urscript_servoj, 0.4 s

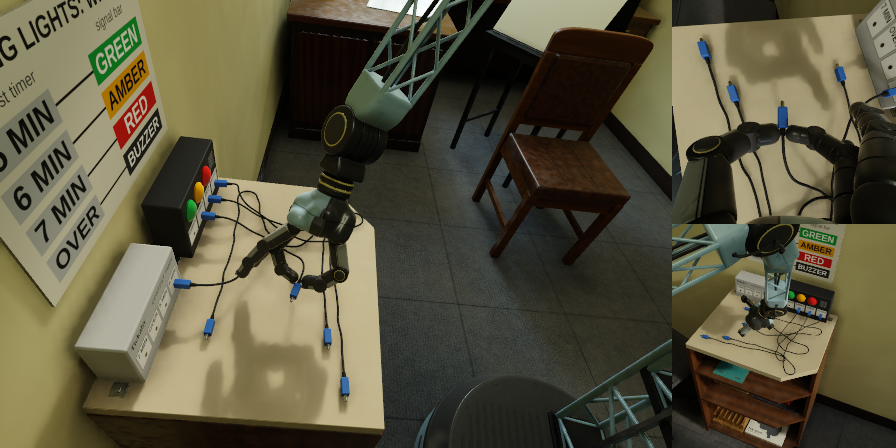R joints 35 66 25 101 28 22 -46, 717 -31 54, 16 52 -84, 99 -10 12, 6, tips 0 -17 157, 30 94 176, 0 12 160, -30 95 176. Torso joints 656. Camera 625 364 628, 7 -70 -71, -97 -21 11
servoj([0.6162, 1.1465, 0.4337, 1.7617, 0.4869, 0.3885, -0.8107])
rq_move(246)
set_thumb([0.000, -0.017, 0.157])
set_index([0.030, 0.094, 0.176])
set_middle([0.000, 0.012, 0.160])
set_ring([-0.030, 0.095, 0.176])
set_torso([0.656])

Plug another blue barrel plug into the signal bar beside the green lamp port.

servoj([0.6909, 1.1236, 0.4966, 1.8579, 0.6238, 0.1758, -0.7154])
rq_move(255)
set_thumb([0.000, -0.008, 0.152])
set_index([0.030, 0.095, 0.176])
set_middle([0.000, -0.001, 0.153])
